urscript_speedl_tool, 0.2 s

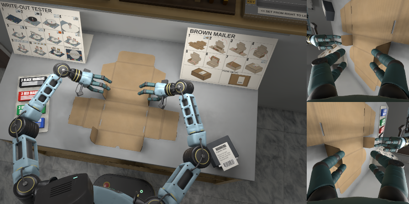R -58 1225 483, -79 60 14, -59 -80 9, 58, tips 19 -38 131, 19 37 131, -19 37 131, -19 -38 131. L -261 1225 517, 79 59 -13, -58 80 11, 58, tips 19 38 131, 19 -36 131, -19 -36 131, -19 38 131. Base. Camera 2165, -2 94 33, 100 2 0

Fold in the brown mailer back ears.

speedl(in_tool([0.000, -0.003, 0.025, -0.04, 0.01, 0.01]), a=5) # right
rq_move(78) # right
set_thumb([0.000, 0.000, 0.000]) # right
set_index([0.000, 0.000, 0.000]) # right
set_middle([0.000, 0.000, 0.000]) # right
set_ring([0.000, 0.000, 0.000]) # right
speedl(in_tool([0.001, 0.003, 0.025, 0.03, 0.01, -0.02]), a=5) # left
rq_move(79) # left
set_thumb([0.000, 0.000, 0.000]) # left
set_index([0.000, 0.000, 0.000]) # left
set_middle([0.000, 0.000, 0.000]) # left
set_ring([0.000, 0.000, 0.000]) # left
set_base([0.000, 0.000, 0.00])
